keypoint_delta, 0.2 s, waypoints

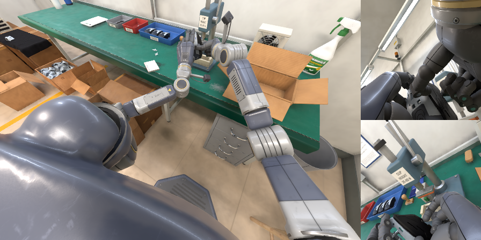R 85 281 613, -77 30 56, 62 13 77, 14, tips 18 28 104, 17 69 105, 6 44 64, -10 42 58, -22 41 52. L 60 296 618, 24 26 93, 9 95 -29, 96, tips 12 8 123, 21 -115 119, 2 -108 125, -12 -67 122, -28 -68 109. Camera 481, 0 83 55, 100 0 0

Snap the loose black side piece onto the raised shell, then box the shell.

R483505502500501500494500493t500501501i500493501m500500501r500499501l501499501 L510499495504493501508505497t504477502i499516506m502514502r502500500l500500500
